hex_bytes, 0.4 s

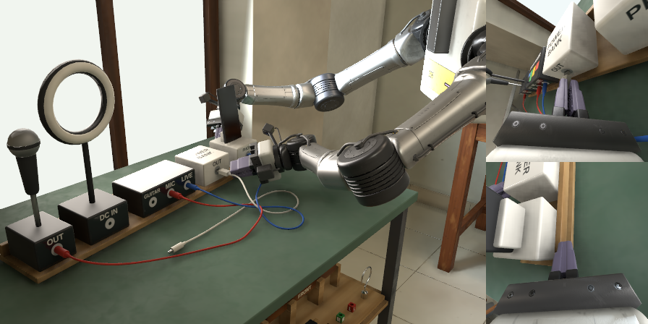R -65 486 1335, -18 65 -74, -86 26 43, 0. L -16 475 1113, -95 29 10, 31 89 33, 4. Base. Camera 529, 0 38 93, 100 0 0

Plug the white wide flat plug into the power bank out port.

8037F6805800800800FFF85B7ED86B80980F7F9FFF800800800
